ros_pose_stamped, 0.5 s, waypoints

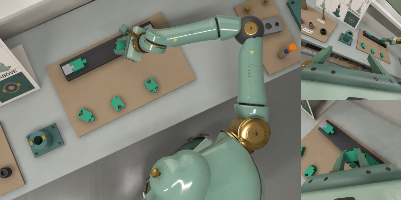R 650 -146 89, 52 39 -76, 58 -81 -1, 36. L 366 378 232, 76 -34 -55, -22 -94 27, 110. Base. Camera 308 -3 1363, 9 -7 -99, -68 -73 -1
right_pose: {position: {x: 0.6501, y: -0.1465, z: 0.0886}, orientation: {x: -0.894, y: -0.285, z: -0.327, w: 0.112}}
right_gripper: {position: 0.0356}
left_pose: {position: {x: 0.3661, y: 0.3778, z: 0.2316}, orientation: {x: 0.880, y: -0.036, z: 0.442, w: 0.173}}
left_gripper: {position: 0.1100}
base: {forward: 0.0000, left: 0.0000, turn_left: 0.000}

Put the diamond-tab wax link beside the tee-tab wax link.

right_pose: {position: {x: 0.6622, y: -0.1501, z: 0.0874}, orientation: {x: -0.808, y: -0.433, z: -0.349, w: 0.194}}
right_gripper: {position: 0.0002}
left_pose: {position: {x: 0.3659, y: 0.3779, z: 0.2317}, orientation: {x: 0.880, y: -0.036, z: 0.442, w: 0.173}}
base: {forward: 0.0000, left: 0.0001, turn_left: 0.000}
